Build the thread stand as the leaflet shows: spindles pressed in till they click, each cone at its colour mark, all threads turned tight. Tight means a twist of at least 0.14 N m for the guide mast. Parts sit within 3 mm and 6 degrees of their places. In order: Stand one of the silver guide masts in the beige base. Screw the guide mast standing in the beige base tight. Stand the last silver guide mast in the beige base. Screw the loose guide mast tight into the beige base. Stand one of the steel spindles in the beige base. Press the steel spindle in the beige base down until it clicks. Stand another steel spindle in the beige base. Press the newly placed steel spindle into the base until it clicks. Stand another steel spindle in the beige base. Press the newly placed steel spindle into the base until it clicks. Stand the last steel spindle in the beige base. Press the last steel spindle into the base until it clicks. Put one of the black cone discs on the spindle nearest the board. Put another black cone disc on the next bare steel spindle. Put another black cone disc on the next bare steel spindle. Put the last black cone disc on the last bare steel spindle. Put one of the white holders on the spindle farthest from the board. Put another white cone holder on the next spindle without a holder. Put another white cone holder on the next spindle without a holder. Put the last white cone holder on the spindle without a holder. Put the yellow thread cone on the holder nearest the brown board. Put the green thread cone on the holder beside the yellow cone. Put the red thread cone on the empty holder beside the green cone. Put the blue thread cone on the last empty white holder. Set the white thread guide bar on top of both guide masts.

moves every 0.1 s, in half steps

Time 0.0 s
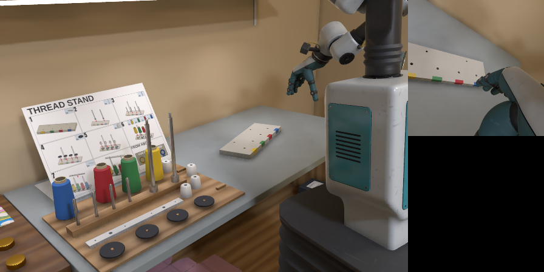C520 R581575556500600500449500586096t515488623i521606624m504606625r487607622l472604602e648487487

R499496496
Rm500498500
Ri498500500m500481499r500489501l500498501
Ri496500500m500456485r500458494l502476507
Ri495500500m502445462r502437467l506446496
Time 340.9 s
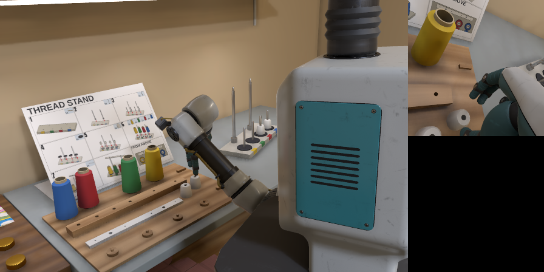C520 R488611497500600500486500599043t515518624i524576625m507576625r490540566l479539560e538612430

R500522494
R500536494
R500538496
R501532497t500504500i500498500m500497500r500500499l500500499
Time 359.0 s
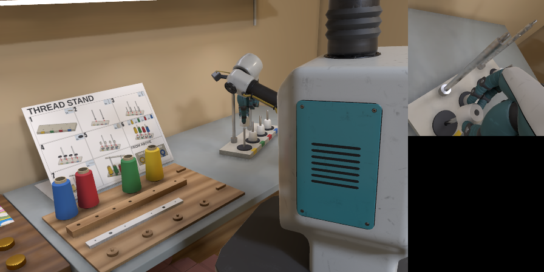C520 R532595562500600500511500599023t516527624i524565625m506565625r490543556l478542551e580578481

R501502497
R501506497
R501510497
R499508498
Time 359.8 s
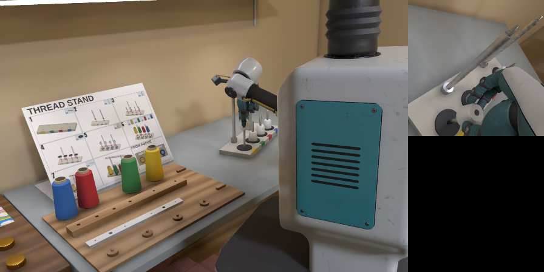C520 R532599562500600500511500599023t516527624i524565625m506565625r490543556l478542551e580579481

hold
R501510497
R501526497
R501546497
R501554497
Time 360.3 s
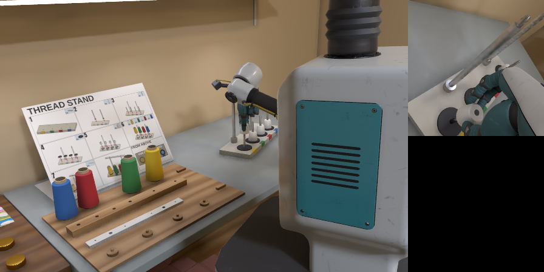C520 R532602562500600500511500599023t516527624i524565625m506565625r490543556l478542551e581581479

R501556497
R500550496t500514496i499494499
R501536497
R501522497t500510497i499495499m500495498
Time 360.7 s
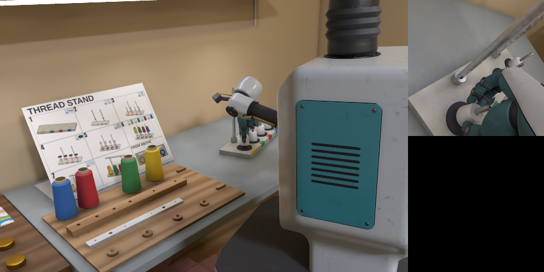C520 R532614562500600500511500599023t516527624i525565626m506565625r490543556l478542551e581585477

R501508497t500503499i500498499m500498499
Rt500499500i500501500m500501500
Rt500497500i500503500m500503500
Rt500495500i500505500m500505500
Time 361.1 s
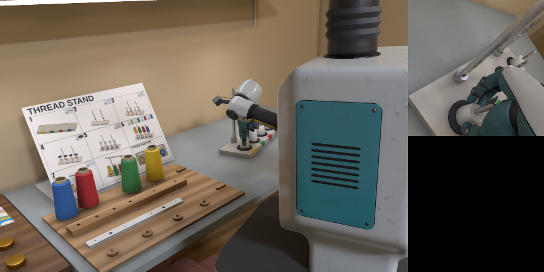C520 R532616562500600500511500599027t516525624i525566626m506567625r490543556l478542551e580586476

Rt500494500i500507500m500506500r500499502l501498502
R499496498t500497500i499505500r500498506l500499503
Rr500499505l500498506
Rt499500500r500499503l500499504
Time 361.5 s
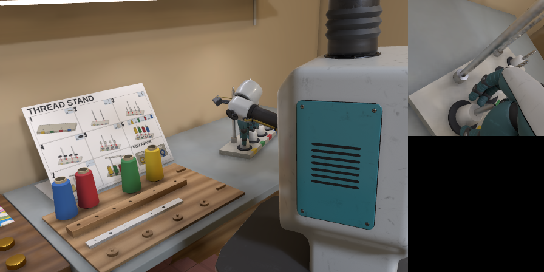C520 R532616562500600500511500599038t516520624i524573625m506573625r490541561l478540554e580586476

Rr500500502
Rm501500500r500500502l501500502
Rr500500502
Rr500500502
Rr500500502l500500502
R500486496
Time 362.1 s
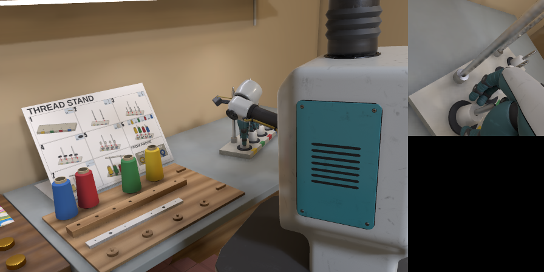C520 R532616562500600500511500599038t515520624i524573625m507573625r490541565l479539559e580586476

R500470496r500499501
R501446497
R501428497
R499424498t500489500i500511500m500511500
